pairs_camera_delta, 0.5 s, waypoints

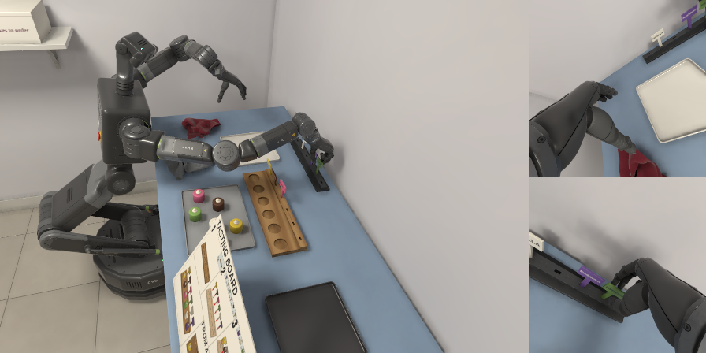R 225 -66 1409, -7 75 65, 96 -12 24, 23, tips 15 28 125, 23 65 125, 6 66 125, -10 40 66, -21 39 60. L -149 -349 1526, -7 75 66, -91 21 -35, 96, tips 15 12 123, 21 -106 124, 4 -106 125, -13 -107 122, -28 -104 102. Base. Camera 1770, 7 -75 -66

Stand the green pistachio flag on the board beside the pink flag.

R: position x=+0 y=+0 z=+1 rotation rx=+0.4 ry=-0.4 rz=+0.0 grip=-19 thumb thumb_x=+0 thumb_y=+11 thumb_z=+0 index index_x=+0 index_y=-10 index_z=+0 middle middle_x=+0 middle_y=-10 middle_z=+0 ring ring_x=+0 ring_y=+0 ring_z=+0 little little_x=+0 little_y=+0 little_z=+0 | L: position x=+0 y=+0 z=+0 rotation rx=+0.0 ry=+0.1 rz=-0.1 | base forward=+0 left=+0 turn_left=+0.0
